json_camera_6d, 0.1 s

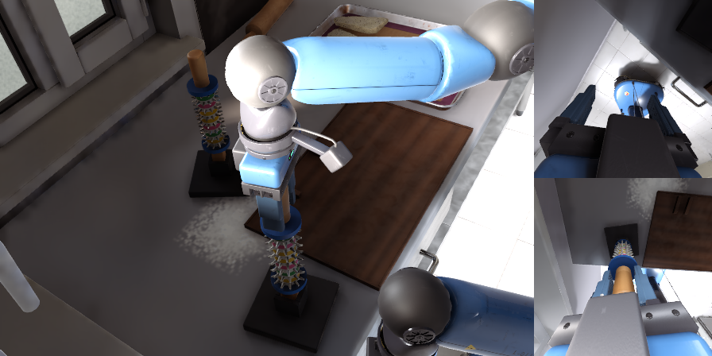R 17 41 722, 10 69 72, 32 -70 63, 39. L 179 288 723, 10 69 72, 14 -72 67, 94. Base. Camera 818, -10 -69 -72
{"right": {"position": [0.017, 0.041, 0.722], "rotation": [-0.940, -0.166, 0.296, 0.324, -0.705, 0.631], "gripper": 0.039}, "left": {"position": [0.179, 0.288, 0.723], "rotation": [-0.985, -0.030, 0.171, 0.139, -0.725, 0.675], "gripper": 0.094}, "base": [0.000, 0.000, 0.000]}

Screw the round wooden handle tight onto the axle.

{"right": {"position": [0.016, 0.042, 0.723], "rotation": [-0.985, 0.173, -0.022, -0.139, -0.704, 0.697], "gripper": 0.039}, "left": {"position": [0.179, 0.288, 0.723], "rotation": [-0.985, -0.030, 0.171, 0.139, -0.725, 0.675], "gripper": 0.094}, "base": [0.000, 0.000, 0.000]}
